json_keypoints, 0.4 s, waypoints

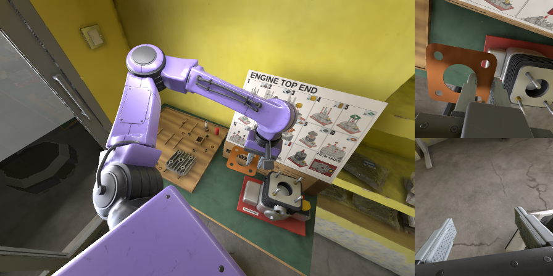R -100 -287 486, -82 0 -57, 0 100 0, 94. L 406 150 1035, -1 1 -100, 42 -91 -1, 25. Base. Head 48 50. Camera 102 57 1489, 43 47 -77, 74 -68 0
{"right": {"points": [-1.9, -287.0, 554.6, -100.5, -343.9, 486.2, -100.5, -229.9, 486.4]}, "left": {"points": [406.7, 148.9, 1155.2, 415.1, 129.5, 1034.9, 395.9, 170.7, 1035.5]}, "base": [0.0, 0.0, 0.000], "head": [0.829, 0.872]}

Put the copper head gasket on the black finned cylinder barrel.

{"right": {"points": [-2.2, -287.0, 554.6, -100.7, -343.9, 486.1, -100.8, -229.9, 486.2]}, "left": {"points": [422.3, 60.8, 1182.9, 430.4, 42.6, 1062.8, 412.4, 79.2, 1063.0]}, "base": [0.0, -0.1, 0.000]}
